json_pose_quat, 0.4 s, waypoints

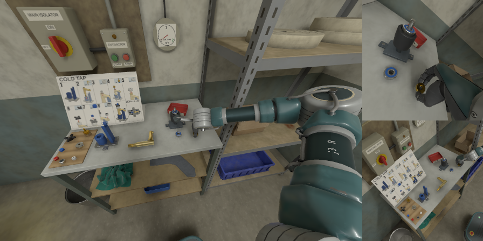R 536 -243 29, 0 0 -100, 90 -43 0, 22, tips 15 26 124, 24 63 125, 6 64 125, -10 43 56, -22 42 51. Camera 132 -30 523, 71 -23 -67, -31 -95 0
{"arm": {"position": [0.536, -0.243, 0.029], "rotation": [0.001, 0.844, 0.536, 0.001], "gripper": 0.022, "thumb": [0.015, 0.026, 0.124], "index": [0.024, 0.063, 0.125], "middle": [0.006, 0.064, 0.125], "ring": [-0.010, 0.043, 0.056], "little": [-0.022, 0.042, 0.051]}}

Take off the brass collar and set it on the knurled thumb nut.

{"arm": {"position": [0.535, -0.243, 0.027], "rotation": [-0.001, 0.845, 0.535, -0.002], "thumb": [0.015, 0.025, 0.124], "index": [0.024, 0.064, 0.125], "middle": [0.006, 0.065, 0.125], "little": [-0.021, 0.042, 0.052]}}
